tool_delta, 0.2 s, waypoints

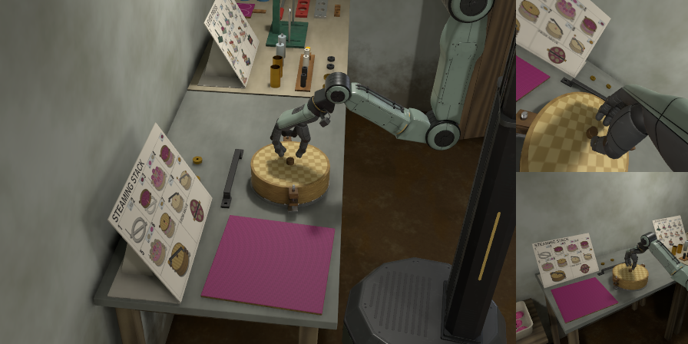R 94 1095 1574, -1 100 1, -96 -1 30, 32, tips 19 30 148, 31 82 150, 8 82 150, -13 48 79. Base. Camera 1214, 0 60 80, 100 0 0

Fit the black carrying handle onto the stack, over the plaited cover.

R500500500501500500499t500500500i500500500m500501500r500501500 B500500500
